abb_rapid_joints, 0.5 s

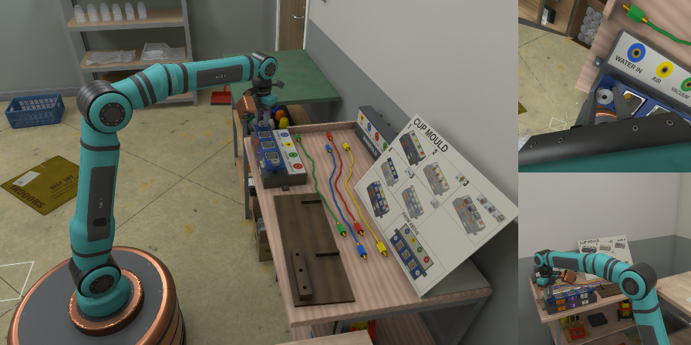R joints -44 13 83 0 83 168, 588 509 963, 0 0 -100, 83 -56 0, 28. Camera 706 -725 1671, -8 79 -61, 99 10 0
MoveAbsJ [-44.0,13.1,83.5,0.0,83.3,168.0], vmax, fine, tool0;
g_MoveTo 28.5;

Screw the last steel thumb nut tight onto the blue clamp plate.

MoveAbsJ [-43.9,13.2,83.5,-0.1,83.4,123.1], vmax, fine, tool0;
g_MoveTo 43.5;
